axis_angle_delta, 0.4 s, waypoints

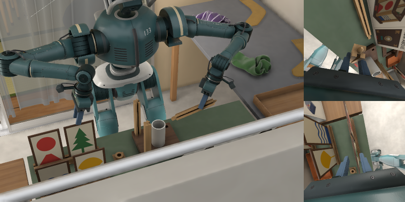R 333 -315 226, 3 -27 -96, -100 0 -3, 32. L 365 222 152, 9 -38 -92, 72 -61 32, 23. Base. Camera 1559 -474 1378, -70 27 -66, 36 93 0

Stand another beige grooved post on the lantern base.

right position: 0.0 0.0 0.0
left position: 4.6 -6.6 4.4; rotation: 0.55 -0.62 -0.56 26.4; gripper: 0.0
base: 0.0 0.0 0.0
